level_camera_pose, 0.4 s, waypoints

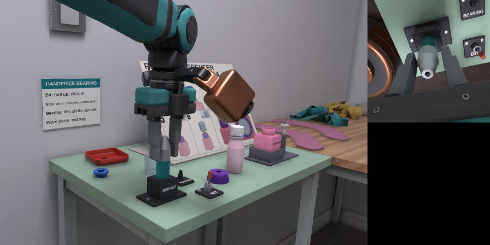R -29 174 603, -1 100 -1, 73 1 68, 35. Camera 267, 1 19 98, 100 -5 0
R493544401499600499573501568035

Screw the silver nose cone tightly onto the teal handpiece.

R493544401500600499502501600000
